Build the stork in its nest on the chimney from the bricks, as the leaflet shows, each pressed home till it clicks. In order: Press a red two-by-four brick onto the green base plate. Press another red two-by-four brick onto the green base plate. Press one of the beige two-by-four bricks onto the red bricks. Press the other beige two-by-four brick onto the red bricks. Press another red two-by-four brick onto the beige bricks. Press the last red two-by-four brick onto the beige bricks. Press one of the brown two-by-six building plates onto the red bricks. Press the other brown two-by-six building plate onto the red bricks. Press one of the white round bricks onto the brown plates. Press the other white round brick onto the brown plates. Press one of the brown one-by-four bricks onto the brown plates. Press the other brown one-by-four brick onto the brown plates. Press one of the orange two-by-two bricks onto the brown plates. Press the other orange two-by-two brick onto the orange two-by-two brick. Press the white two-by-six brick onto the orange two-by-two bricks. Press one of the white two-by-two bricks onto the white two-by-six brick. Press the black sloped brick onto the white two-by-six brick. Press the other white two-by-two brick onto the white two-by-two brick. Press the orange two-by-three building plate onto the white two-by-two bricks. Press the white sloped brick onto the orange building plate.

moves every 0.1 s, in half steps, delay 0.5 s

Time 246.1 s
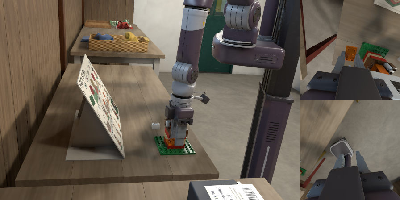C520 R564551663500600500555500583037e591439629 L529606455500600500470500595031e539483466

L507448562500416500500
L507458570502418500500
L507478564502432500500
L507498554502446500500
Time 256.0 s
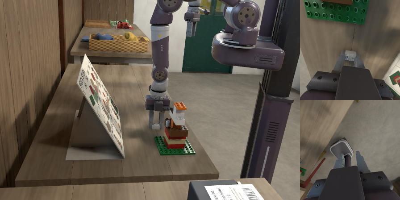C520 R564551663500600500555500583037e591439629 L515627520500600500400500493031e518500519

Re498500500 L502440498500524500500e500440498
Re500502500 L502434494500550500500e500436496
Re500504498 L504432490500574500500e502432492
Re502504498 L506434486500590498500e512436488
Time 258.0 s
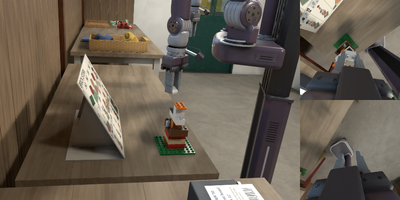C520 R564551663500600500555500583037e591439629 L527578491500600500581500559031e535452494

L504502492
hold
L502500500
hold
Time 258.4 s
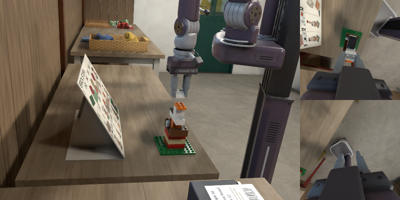C520 R564551663500600500555500583037e591439629 L531578481500600501599500517031e537452486

hold
hold
hold
hold
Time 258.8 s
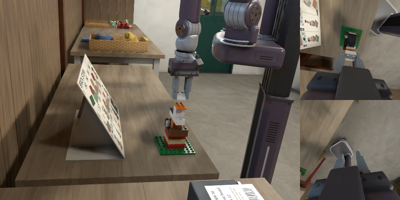C520 R564551663500600500555500583037e591439629 L531579480500600500599500515031e538453484

L500504494
L502510490
L502512492
L500510498
L502510500
L502508500
hold
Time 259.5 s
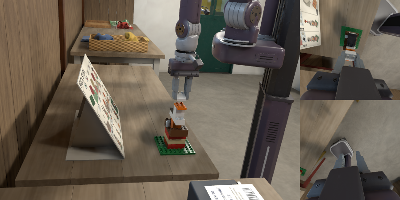C520 R564551663500600500555500583037e591439629 L531580479500600500599500516031e538454483

hold
hold
hold
hold
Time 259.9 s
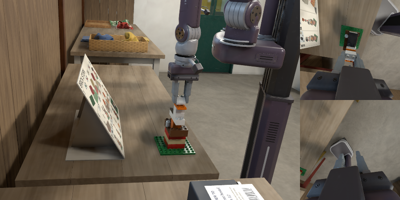C520 R564551663500600500555500583037e591439629 L531582478500600500599500516031e538456483

L500508500
L500516502
L500514502
hold
L500506500502502500500
L500502500
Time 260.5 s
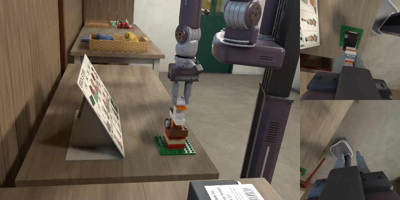C520 R564551663500600500555500583037e591439629 L531583478500600500599500515031e538457483

L500500500
hold
hold
L502500502500500500529
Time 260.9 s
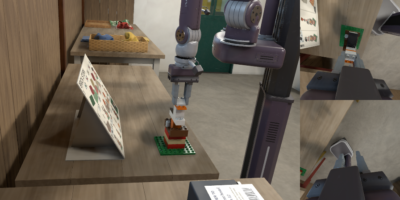C520 R564551663500600500555500583037e591439629 L531584478500600499599500515031e538458483

hold
L500500500
hold
hold
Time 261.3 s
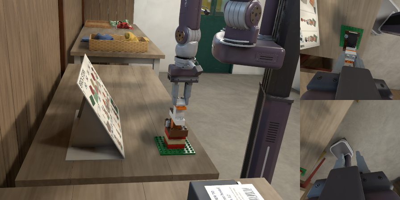C520 R564551663500600500555500583037e591439629 L531584478500600500599500515031e538458483

hold
L502478498498500498500
L500462498496500498500
L502462496496500498500
L504468494496500498500
L504472492
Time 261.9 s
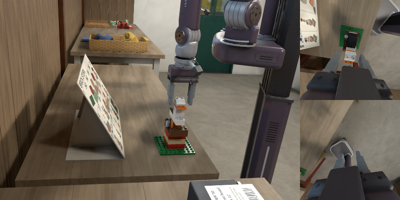C520 R564551663500600500555500583037e591439629 L531584478500600500599500515060e538458483

Re498498502 L504470494e524478514
L504468494e538478521
L518458478502500496500
L527432458
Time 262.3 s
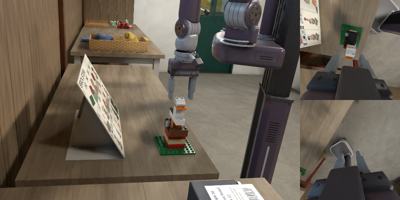C520 R564551663500600500555500583037e591439629 L532577478501600497599499515060e539450485

L539434437508500500500
L545458425508500502500
L545476425504500502500
L537484435502500502500
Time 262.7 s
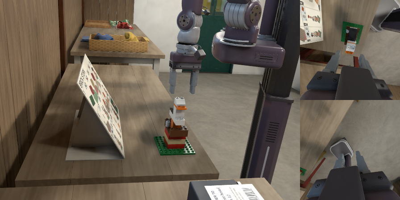C520 R564551663500600500555500583037e591439629 L532573476501600494599500515060e542447486

L527490454
L520492470
L512496484
L504498496
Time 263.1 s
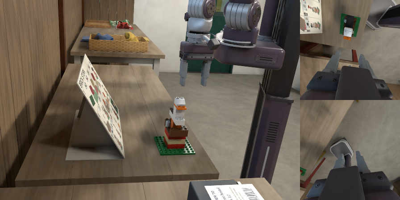C520 R564551663500600500555500583037e591439629 L541561462501600499599499515060e559440483

hold
hold
hold
hold
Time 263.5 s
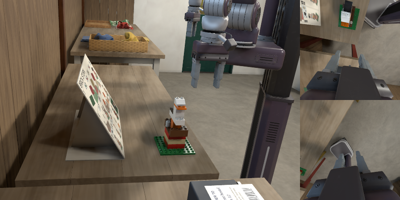C520 R564551663500600500555500583037e591439629 L546559453500600500599500515060e563440480

hold
hold
hold
hold
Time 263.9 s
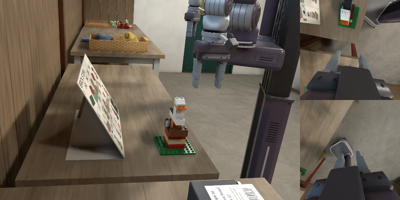C520 R564551663500600500555500583037e591439629 L546559453500600500599500515060e562440480

hold
hold
hold
hold
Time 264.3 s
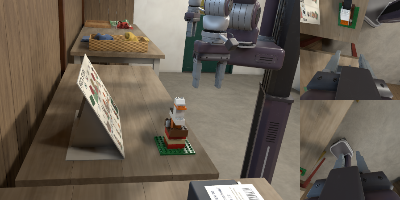C520 R564551663500600500555500583037e591439629 L546559453500600500599500515060e562440480

hold
hold
hold
hold
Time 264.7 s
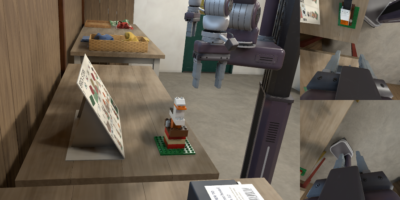C520 R564551663500600500555500583037e591439629 L546559453500600500599500515060e562440480

done
